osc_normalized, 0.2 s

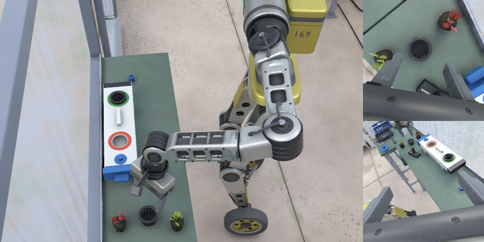R 319 -98 1195, 18 86 -48, 97 -24 -6, 110. L 356 541 959, 14 12 -98, 79 -61 4, 70. Base. Camera 241 1088 1971, 3 -63 -78, -100 -5 0

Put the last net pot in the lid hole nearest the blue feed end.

[0.000, 0.000, 0.000, 0.000, 0.000, 0.000, -1.00, -0.033, 0.019, 0.002, 0.105, -0.026, -0.091, -0.27, 0.000, 0.000, 0.000]
